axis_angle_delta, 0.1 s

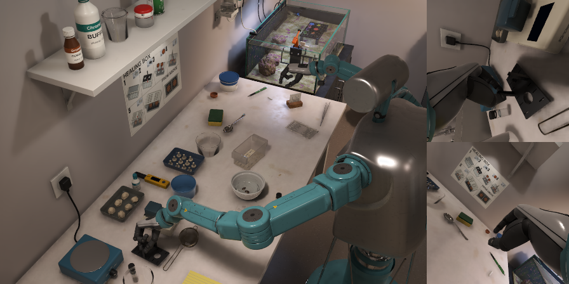R 635 -330 203, 47 17 -87, 82 29 50, 7, tips 15 31 125, 16 62 126, 6 44 74. L 579 630 58, -7 50 -87, -99 -14 0, 0, tips 15 -37 124, 17 -57 125, 6 -44 70. Base. Camera -208 1218 1288, 49 -60 -63, -78 -62 -2

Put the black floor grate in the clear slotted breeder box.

right position: 0.0 0.0 0.0; gripper: 0.7; thumb: 0.0 0.1 -0.1; index: 0.0 0.0 0.0; middle: 0.0 0.0 0.0
left position: 0.0 0.0 2.8; thumb: 0.2 -1.5 -0.6; index: 0.2 1.5 -0.6; middle: 0.0 0.0 -0.3
base: 0.0 0.0 0.0
